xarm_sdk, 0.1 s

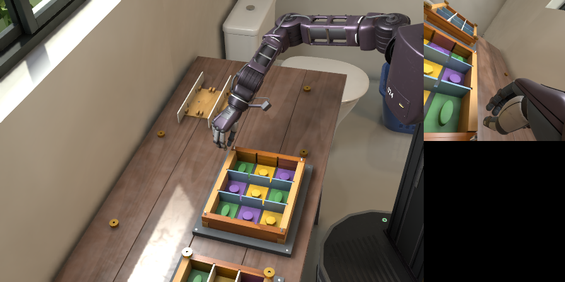R 581 -102 95, 10 9 -99, 86 49 13, 8, tips 13 29 105, 20 50 105, 5 50 105, -8 34 55, -18 33 50. Base. Camera 766 947 1076, -10 -74 -67, -98 20 -7
arm.set_servo_cartesian([580.7, -101.8, 95.4, 172.3, -1.4, 119.9])
arm.set_gripper_position(88)
arm.move_thumb(12.6, 28.7, 104.9)
arm.move_index(19.7, 49.5, 105.5)
arm.move_middle(5.3, 49.8, 105.0)
arm.move_ring(-8.0, 34.3, 54.9)
arm.move_little(-17.7, 32.6, 50.2)
base.move(0.0, 0.0, 0.0)

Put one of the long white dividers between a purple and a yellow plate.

arm.set_servo_cartesian([590.0, -160.0, 95.9, 172.1, -0.9, 110.0])
arm.set_gripper_position(84)
arm.move_thumb(12.7, 28.8, 104.9)
arm.move_middle(5.3, 49.2, 105.0)
arm.move_little(-17.3, 32.5, 49.6)
